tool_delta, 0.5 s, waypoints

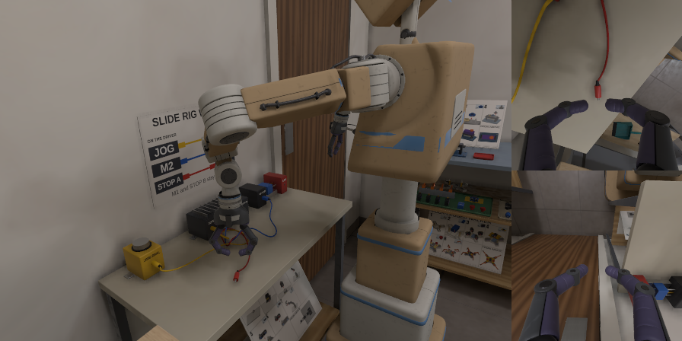R 323 387 1330, -16 98 12, -62 0 -78, 26, tips 0 -21 146, 0 21 146. L -87 484 722, 0 100 -5, 99 0 -12, 23, tips 0 20 130, 0 -19 130. Base. Camera 550, -2 32 95, 100 6 0

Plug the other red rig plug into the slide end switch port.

R500500500500500500537t500477505i500524504 L502501500500500500499t500500500i500500500 B500500500
